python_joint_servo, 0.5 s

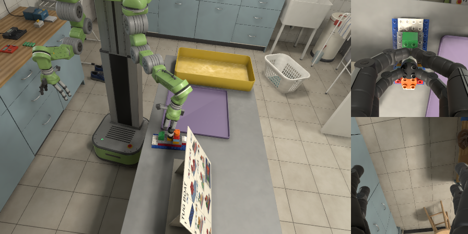R joints -5 -38 96 59 109 160 24, 427 -166 107, 0 0 -100, 0 100 0, 126, tips 18 -74 147, 18 74 147, -18 74 147, -18 -74 147. L joints 42 23 67 17 68 -145 30, 492 513 129, 5 -18 -98, -98 -20 -1, 1, tips 18 10 144, 18 -7 143, -18 -16 146, -18 17 146. Torso joints 736. Base. Camera 1300 673 1044, -69 -11 -71, -24 97 8
right.servo_j([-0.087, -0.661, 1.682, 1.024, 1.903, 2.800, 0.420])
right.gripper.move(0.126)
right.move_thumb(0.018, -0.074, 0.147)
right.move_index(0.018, 0.074, 0.147)
right.move_middle(-0.018, 0.074, 0.147)
right.move_ring(-0.018, -0.074, 0.147)
left.servo_j([0.734, 0.398, 1.170, 0.299, 1.188, -2.531, 0.532])
left.gripper.move(0.001)
left.move_thumb(0.018, 0.010, 0.144)
left.move_index(0.018, -0.007, 0.143)
left.move_middle(-0.018, -0.016, 0.146)
left.move_ring(-0.018, 0.017, 0.146)
torso.move(0.736)
base.move(0.000, 0.000, 0.000)

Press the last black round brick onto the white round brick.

right.servo_j([-0.090, -0.652, 1.680, 1.016, 1.901, 2.800, 0.422])
left.servo_j([0.733, 0.394, 1.126, 0.327, 1.159, -2.495, 0.502])
left.move_thumb(0.018, 0.009, 0.144)
left.move_index(0.018, -0.006, 0.143)
left.move_middle(-0.018, -0.006, 0.142)
left.move_ring(-0.018, 0.006, 0.142)
